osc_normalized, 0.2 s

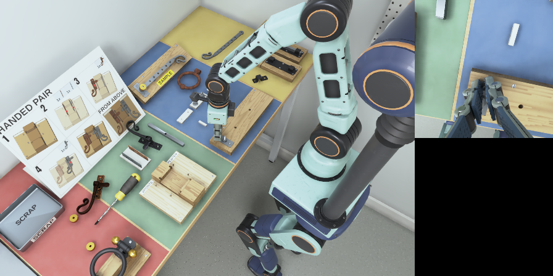R 362 105 43, -1 0 -100, 57 -82 0, 8. Base. Camera -68 633 1045, 37 -41 -83, -74 -67 -1

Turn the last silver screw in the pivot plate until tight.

[0.003, -0.012, -0.001, -0.010, -0.008, -0.655, 1.00, 0.000, 0.000, 0.000]
